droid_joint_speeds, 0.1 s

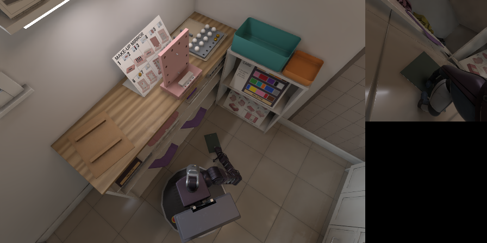R joints -17 37 -11 71 3 -6 40, 344 -377 0, 18 -3 -98, 97 -13 18, 6, tips 15 26 90, 15 51 92, 6 38 53, -8 34 48, -18 35 43. Torso joints 72. Base. Camera -65 57 1817, 41 -12 -90, -35 -93 -4

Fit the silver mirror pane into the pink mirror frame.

[0.00, 0.00, 0.00, 0.00, 0.00, 0.00, 0.00, 1.00, 0.000, 0.000, 0.000, 0.000, 0.000, 0.000, 0.000, 0.000, 0.000, 0.000, 0.000, 0.000, 0.000, 0.000, 0.000, 0.000, 0.000, 0.000, 0.00]
